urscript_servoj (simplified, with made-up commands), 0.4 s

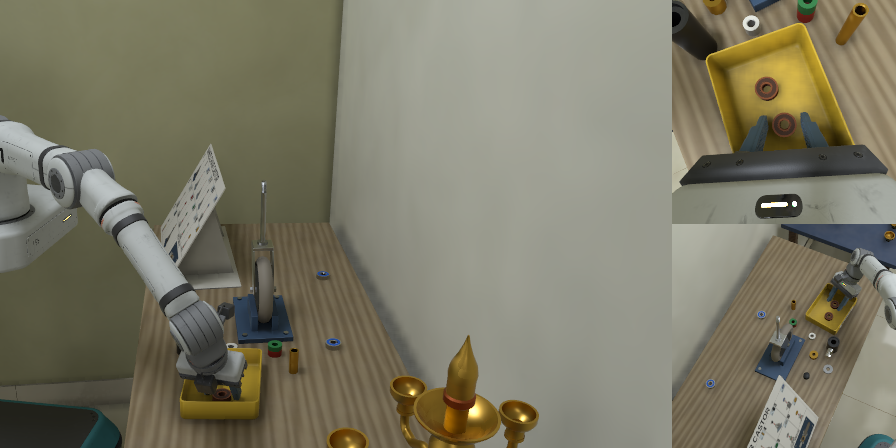R joints 37 82 41 27 75 49, 658 -335 22, 7 49 -87, 99 -13 1, 47. Torso joints 513. Camera 893 -1371 767, -4 93 -36, 100 7 6
servoj([0.6536, 1.4239, 0.7181, 0.4685, 1.3050, 0.8494])
rq_move(146)
set_torso([0.513])

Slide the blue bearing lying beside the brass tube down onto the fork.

servoj([0.6079, 1.2821, 0.8420, 0.5006, 1.2779, 0.9413])
rq_move(137)
